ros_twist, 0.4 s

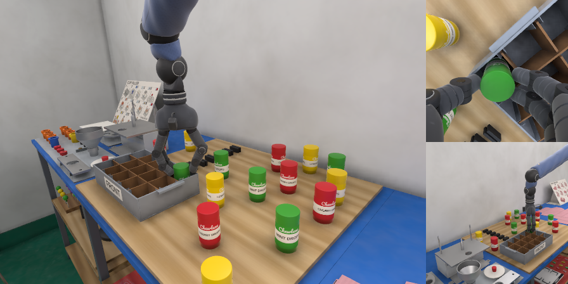R 633 -19 100, 0 0 -100, -82 57 0, 40, tips 0 -33 177, 15 29 178, -15 29 178. Base. Camera 373 -635 388, 49 81 -32, 85 -53 -5

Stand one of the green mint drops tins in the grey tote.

twist: {linear: {x: 0.000, y: -0.002, z: -0.003}, angular: {x: 0.00, y: 0.00, z: 0.00}}
gripper: {position: 0.054}
thumb: {thumb_x: 0.000, thumb_y: -0.016, thumb_z: 0.001}
index: {index_x: 0.000, index_y: 0.019, index_z: 0.000}
middle: {middle_x: 0.000, middle_y: 0.015, middle_z: 0.000}
cmd_vel: {linear: {x: 0.000, y: 0.000}, angular: {z: 0.000}}
